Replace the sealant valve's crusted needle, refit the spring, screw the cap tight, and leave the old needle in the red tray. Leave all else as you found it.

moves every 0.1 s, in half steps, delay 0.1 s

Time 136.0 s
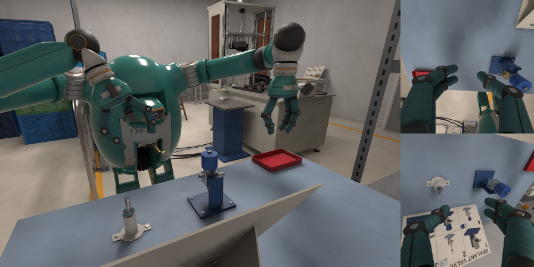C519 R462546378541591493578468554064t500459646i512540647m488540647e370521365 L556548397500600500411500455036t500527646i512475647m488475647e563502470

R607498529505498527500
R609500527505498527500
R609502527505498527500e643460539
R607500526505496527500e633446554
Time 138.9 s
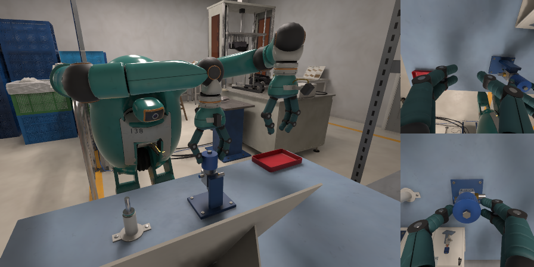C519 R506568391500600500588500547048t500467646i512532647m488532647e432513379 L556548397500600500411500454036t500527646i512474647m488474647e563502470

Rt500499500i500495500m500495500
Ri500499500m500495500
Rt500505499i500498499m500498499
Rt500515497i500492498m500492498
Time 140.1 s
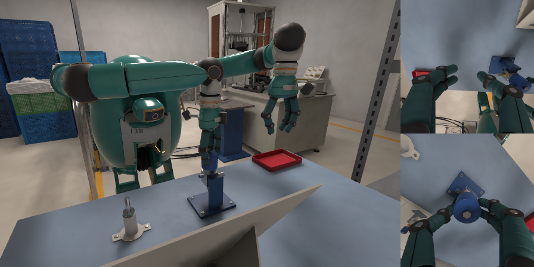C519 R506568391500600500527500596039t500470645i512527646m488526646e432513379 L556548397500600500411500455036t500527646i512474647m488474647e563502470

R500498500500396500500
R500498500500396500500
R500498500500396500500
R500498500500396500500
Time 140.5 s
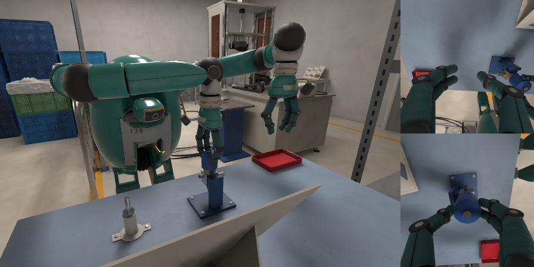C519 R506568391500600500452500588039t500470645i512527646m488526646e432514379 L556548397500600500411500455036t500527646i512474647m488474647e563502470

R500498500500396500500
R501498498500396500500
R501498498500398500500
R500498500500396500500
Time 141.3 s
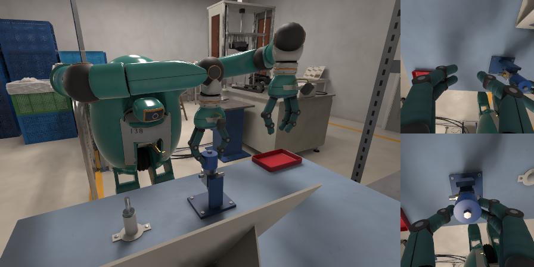C519 R506568391500600500412500452039t500471645i512527646m488527647e432514380 L556548397500600500411500455036t500527646i512474647m488474647e563502470

R503498500498398499500
R503498500498396499500
R503498500501396498500
R503498500501396498500
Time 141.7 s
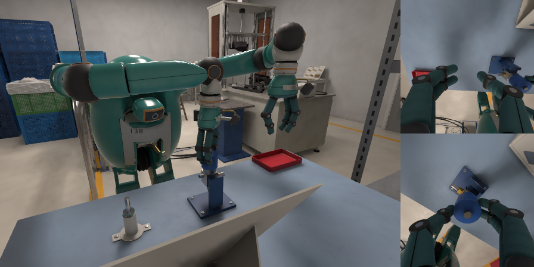C519 R506568391500600499471499404039t500471645i512527646m488527647e432513380 L556548397500600500411500455036t500527646i512474647m488474647e563502470

R503498500501396498500
R503498500500396500500
R503498500500396500500
R503498500501396498500
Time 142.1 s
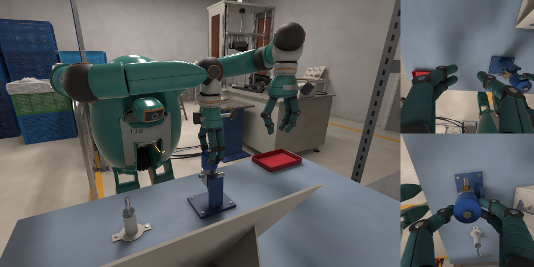C519 R506568391500600499547500412039t500471645i512527646m488527647e432513379 L556548397500600500411500455036t500527646i512474647m488474647e563502470

R503498500503396500500
R503498500500396500500
R502498501500396500500
R502498501500404500500
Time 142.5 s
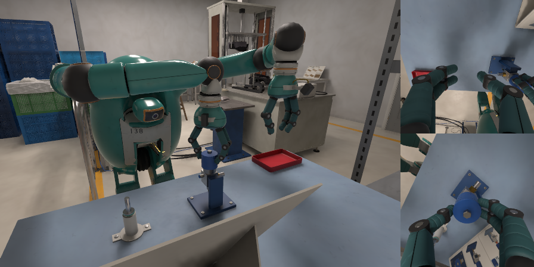C519 R506568391500600500595500470039t500470645i512527646m488526647e432514379 L556548397500600500411500455036t500527646i512474647m488474647e563502470

R502498501500440500500
R502498501500478500500
hold
hold
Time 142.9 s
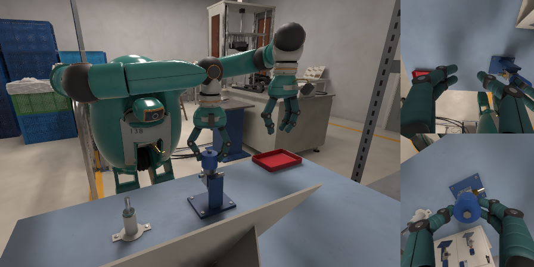C519 R506568391500600499600500507039t500470645i512527646m488526647e432513379 L556548397500600500411500455036t500527646i512474647m488474647e563502470

R502500501502502501500t500517495i500486496m500486496
R502500501502506501500t500506499i500495499m500495499
R502498501500518500500t500499500i500501500m500501500
R502500501500536500500t500498500i500502500m500502500
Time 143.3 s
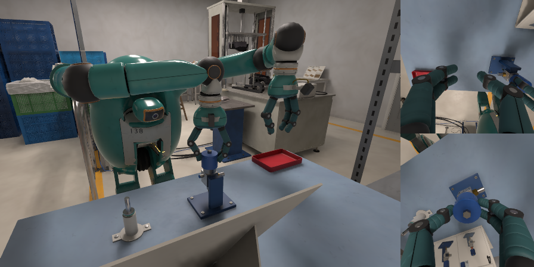C519 R506568391500600500600500503041t500469645i512527646m488527647e432514380 L556548397500600500411500455036t500527646i512474647m488474647e563502470

R502500501500566500500t500498500i500504500m500504500
R500500500500592500500t500498500i500504500m500504500
R500500500500604500500t500498500
R500500500500608500500
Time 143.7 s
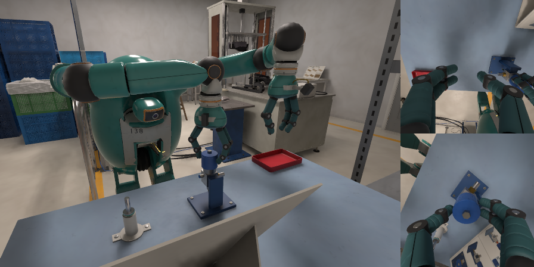C519 R506568391500600500587500451048t500466646i512531646m488530647e432513380 L556548397500600500411500454036t500527646i512474647m488474647e563502470

R500500500499608502500i500502500m500503500
R498500499499606502500t500501500
R500500500500606500500t500501500m500502500
R500500500500608500500i500501500e498506499
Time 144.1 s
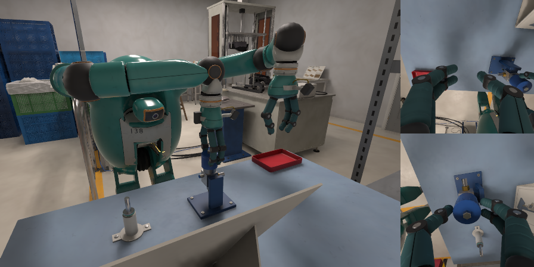C519 R506568391500600500524500403050t500465645i512532646m488533647e433513380 L556548397500600500411500455036t500527646i512474647m488474647e563502470

R500500500500608500500
R500500500500606500500
R500498500500606500500
R500500500500606500500
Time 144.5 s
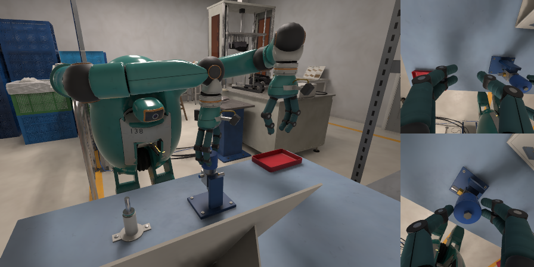C519 R506568391500600500447500415050t500466645i512533646m488533647e432513380 L556548397500600500411500455036t500527646i512474647m488474647e563502470

R500500500499608502500
R500500500499608502500
R500500500500606500500
R500500500500606500500
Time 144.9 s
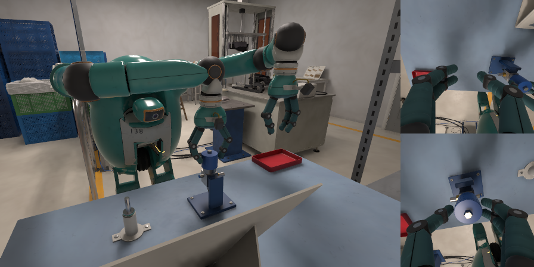C519 R506568391500600500402500480050t500466645i512533646m488533647e433513380 L556548397500600500411500455036t500527646i512474647m488474647e563502470

R500500500500606500500e500506500
R500500500500606500500
R499500502499608502500
R500500500499608502500
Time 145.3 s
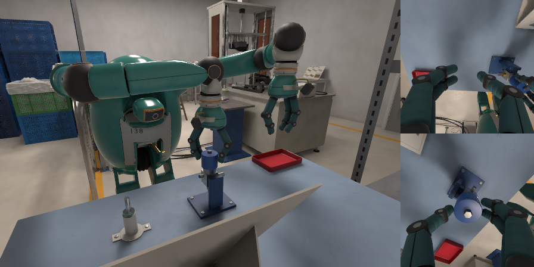C519 R506568391500600500418500557050t500466645i512533646m488533647e432514379 L556548397500600500411500455036t500527646i512474647m488474647e563502470

R500500500500606500500
R500500500500606500500
R500500500500606500500
R500500500500608500500
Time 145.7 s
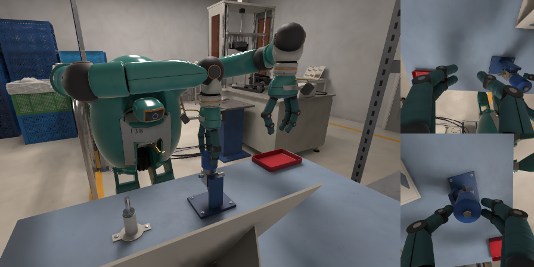C519 R506568391500600500484500599050t500466645i512533646m488533647e432513380 L556548397500600500411500455036t500527646i512474647m488474647e563502470

R500500500500606500500
R500500500500606500500
R500500500500608500500
R500500500500600500500e502506501
